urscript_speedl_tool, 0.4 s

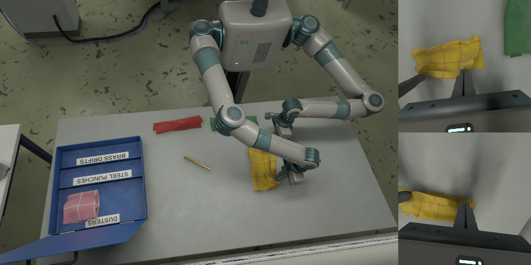R 416 1116 329, -14 99 -2, 12 0 -99, 2. L 402 1112 502, -9 97 -22, -5 21 98, 2. Base. Camera 2045, 3 89 45, 100 -4 0

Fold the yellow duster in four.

speedl(in_tool([-0.052, 0.000, -0.050, 0.01, 0.02, 0.00]), a=5) # right
rq_move(255) # right
speedl(in_tool([0.053, -0.015, -0.051, 0.00, 0.00, 0.00]), a=5) # left
rq_move(255) # left
set_base([0.000, 0.000, 0.000])
